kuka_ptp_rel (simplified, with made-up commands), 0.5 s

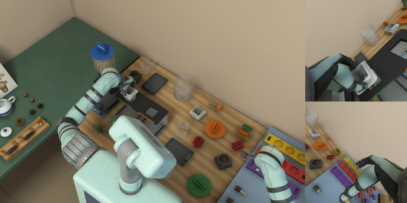R joints 37 63 -6 127 100 -123 87, 450 -292 352, 0 0 -100, 100 0 0, 81, tips 13 -10 103, 18 89 104, 3 90 105. L joints 21 48 3 99 71 -90 35, 517 413 199, 1 0 -100, -100 4 -1, 45, tips 12 -10 104, 18 -68 105, 4 -69 105. Torso joints 270. Base. Camera -242 -281 1478, 48 35 -80, 58 -81 -1

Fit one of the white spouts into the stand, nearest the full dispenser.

L: PTP_REL {A1 -1.46, A2 -1.78, A3 -0.71, A4 -0.90, A5 -3.55, A6 3.78, A7 -2.33}
L: GRIP(30.7)
